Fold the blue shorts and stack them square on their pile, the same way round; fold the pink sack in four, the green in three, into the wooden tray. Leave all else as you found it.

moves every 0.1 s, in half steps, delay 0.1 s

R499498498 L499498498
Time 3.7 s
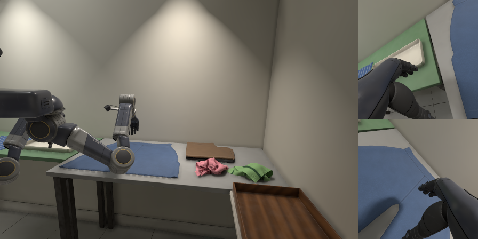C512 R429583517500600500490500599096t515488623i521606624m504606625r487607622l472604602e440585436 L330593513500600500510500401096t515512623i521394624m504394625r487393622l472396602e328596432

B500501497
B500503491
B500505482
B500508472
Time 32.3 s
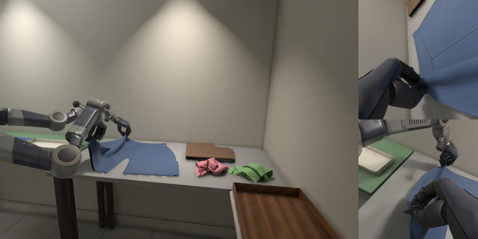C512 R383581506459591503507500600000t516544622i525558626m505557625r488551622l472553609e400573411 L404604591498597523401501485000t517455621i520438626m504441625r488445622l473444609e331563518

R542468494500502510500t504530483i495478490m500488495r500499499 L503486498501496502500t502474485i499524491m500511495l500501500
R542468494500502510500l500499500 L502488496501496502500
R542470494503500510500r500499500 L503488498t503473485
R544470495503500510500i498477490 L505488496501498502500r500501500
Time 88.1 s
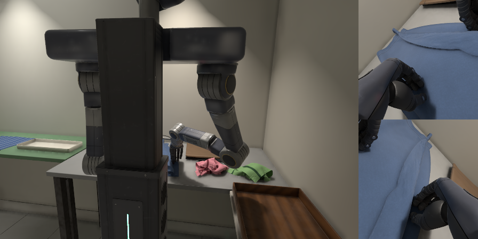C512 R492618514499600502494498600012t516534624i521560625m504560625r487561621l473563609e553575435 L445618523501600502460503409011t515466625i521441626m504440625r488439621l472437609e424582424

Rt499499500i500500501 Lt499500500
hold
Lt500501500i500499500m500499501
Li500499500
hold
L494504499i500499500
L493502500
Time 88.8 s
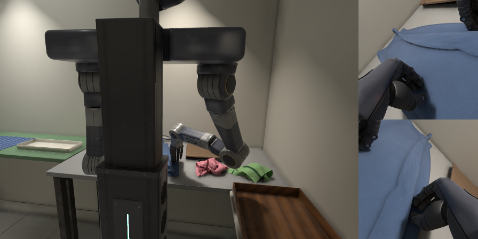C512 R492618514499600502494498600012t515534624i521560626m504560625r487561621l473563609e553575435 L445618523501600502459503409012t515466625i521440625m504440625r488439621l472437609e424582424

R499506498 L490502500
L487504499
Rt499498501 L487504499
R502504499 L488504501t499502500
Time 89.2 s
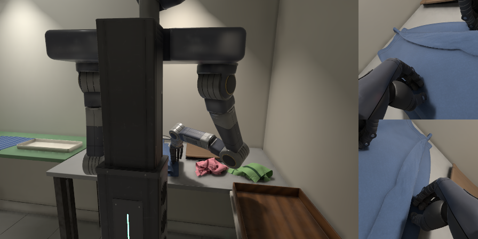C512 R492619514499600503494497600012t515534624i521560626m504560625r487561621l473563609e553575435 L444618523501600502459503409012t516466624i521439625m504439626r488439621l472437609e424582424

L488504501
Ri500500499 L487504499t498502500
R500506497t498498500 L486504501
L486504501
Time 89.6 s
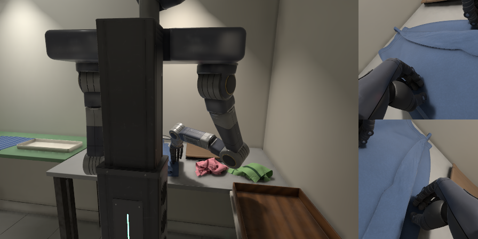C512 R492618514499600502494498600012t515534625i521560625m504560625r487561621l473563609e553575435 L442618523502600502459503409012t516466624i521439625m504439626r488439621l472437609e424582424

Ri500500501 L486506501t498503500
L487506499m500501500
Rm500499500 L489504498t497503501
Lt498502501r500502500l500503500
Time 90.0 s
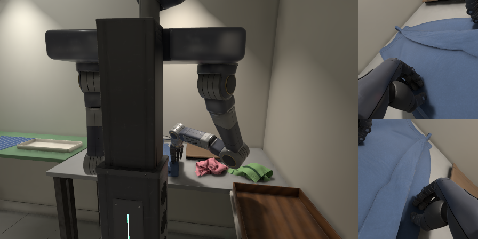C512 R492619514499600503494497600011t515534624i521560626m504561625r487561621l473563609e553575435 L440618524502600503459503409012t516467624i521439625m504440625r488439621l472437609e424582424

Rt498497501 Lt500497499i500503499m500501499r500505500l500506500
Ri500501500 Lt501492498i500505499m500503499r500506500l500506500
Lt501494498
hold
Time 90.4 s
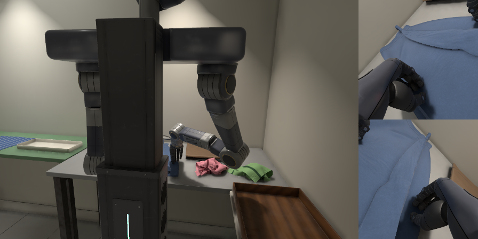C512 R491618514499600503494497600011t515534624i521560626m504560625r487561621l473563609e553575435 L440618524501600503459503409006t516463623i521442625m504441625r487444622l472443609e424582424

Lt500499500i500501500
Rt499496500i500501500 Lt499502501i500499500
L496504498t499503501r500501500l501501500
L493506498
L490506497t499503501m500500501
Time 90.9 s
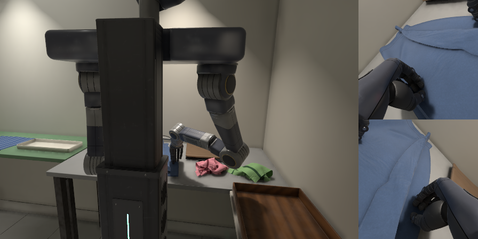C512 R492619514499600503494497600012t515533624i521560625m504560625r487561621l473563609e553575435 L439618524502600503459503409004t516462623i521443624m504442624r487445622l473444609e424582424

Rm500501500 L490506497t499503501i500499501r500501500
R502506499 L489506498t499504501
L488508497
Rt499500500i500499500m500499500r500494500l500494500 L490508497t499503501r500502500l500501500
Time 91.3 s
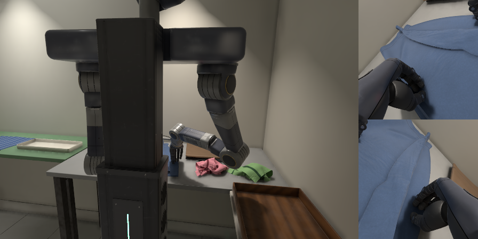C512 R492619514499600503494497600012t515533624i521560625m504560625r487561622l472563610e553575435 L438618524502600503459503409005t516463623i521442625m504442625r487446622l473444609e424582424

Rt500505499i500497499m500498500
Rt501508498i500495499m500498499 L493508498
Ri500496499m500498499 Lr500501499
Rt500504499r500499500
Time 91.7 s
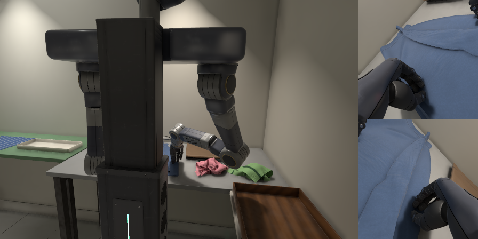C512 R492619514499600503494497600004t516539623i521557625m504558624r487555621l472557609e553575435 L438618524502600503459503409005t516463623i521442625m504443625r487447622l473445609e424582424

Rt500501500i500499500r500499500l500499500
Rt500498501m500500501
R499496498500498500500t500497501i500501500r500499500
R499492498499496498500r500499500l500499500
R497484500499492498500t499497501r500499500
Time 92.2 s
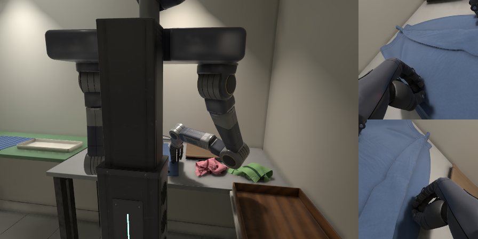C512 R492618514499600503493497600004t516538623i521557625m504558625r487554622l472556609e553575435 L438618524502600503459503409005t516463623i521442625m504443625r487447622l473445609e424582424

R494472499499486498500
R490468500498482497500t499496501i500503501m500502500r500507500l500506500
R486472501496478498500
R490484500497482500500l500506500
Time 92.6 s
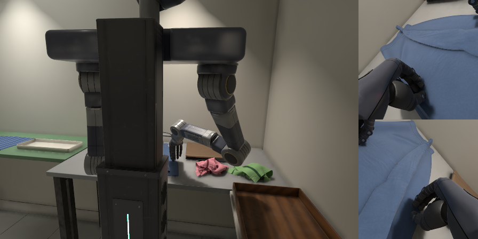C512 R490613514501600501482499598010t515535624i521559625m504559625r487557621l472558610e556572440 L438618524502600503459503409005t516463623i521442625m504443625r487447622l473445609e424582424

R494494499
hold
R499500498
hold
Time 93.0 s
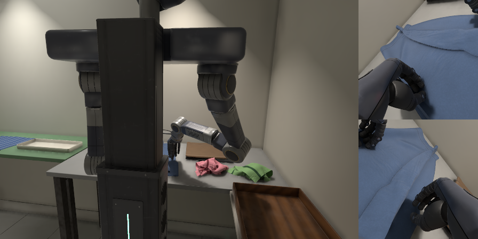C512 R489612514501600500476500597012t515533624i521560625m504560625r487561622l472563610e557572440 L438618524502600503459503409005t516463623i521442625m504443625r487447622l473445609e424582424

L499500498500500500500
hold
hold
R499498498
hold
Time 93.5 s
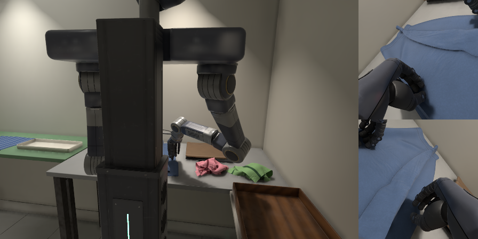C512 R489612514501600500476500597012t515533624i521560625m504560625r487561622l472563610e557572440 L438618524502600503459503409006t516463624i521442625m504443625r487447622l473445609e424582424

R499498498500498500500
R494498499497494500500
R487498499496490498500
R481498501494486499500
R476498501493482498500
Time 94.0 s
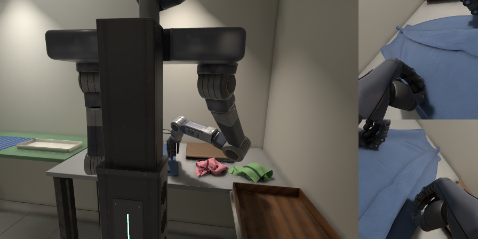C512 R487611514501600498471502596012t515533624i521560625m504560625r487561622l472563610e557570444 L438618524502600503459503409006t516463624i521442625m504443625r487447622l473445609e424582424

R470498502493476498500
R465500503490470497500
R465500503490468497500
R465502503493470498500
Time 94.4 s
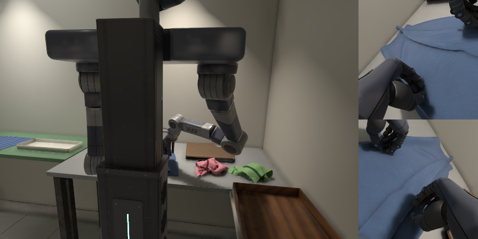C512 R481611515505600492453509588012t515533624i521560625m504560625r487561622l472563610e556565454 L438618524502600503459503409006t516463624i521442625m504443625r487447622l473445609e424582424

R470508502496474498500
R476512501496478498500
R483510500499484498500
R488508501500488500500
